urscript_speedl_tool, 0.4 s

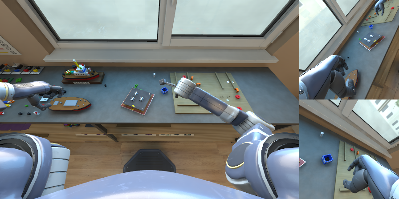R 177 531 385, 2 100 5, 39 -5 92, 17, tips 14 24 124, 15 70 126, 7 43 74, -10 40 66, -22 39 59. L -419 399 242, 1 100 0, -48 0 -88, 21, tips 17 -22 107, 17 -72 108, 6 -43 74, -10 -40 66, -21 -39 60. Base. Head 0 57. Camera 631, 0 84 54, 100 0 0

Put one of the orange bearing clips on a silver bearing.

speedl(in_tool([-0.030, 0.109, 0.006, 0.00, 0.00, -0.02]), a=5) # right
rq_move(195) # right
set_thumb([0.002, -0.010, 0.002]) # right
set_index([0.000, 0.009, 0.000]) # right
set_middle([0.000, 0.000, 0.000]) # right
set_ring([0.000, 0.000, 0.000]) # right
set_little([0.000, 0.000, 0.000]) # right
speedl(in_tool([0.002, -0.001, -0.001, 0.00, 0.00, 0.00]), a=5) # left
rq_move(200) # left
set_thumb([0.000, 0.000, 0.000]) # left
set_index([0.000, 0.000, 0.000]) # left
set_middle([0.000, 0.000, 0.000]) # left
set_ring([0.000, 0.000, 0.000]) # left
set_little([0.000, 0.000, 0.000]) # left
set_base([0.000, -0.001, 0.000])
set_head([0.00, 0.00])
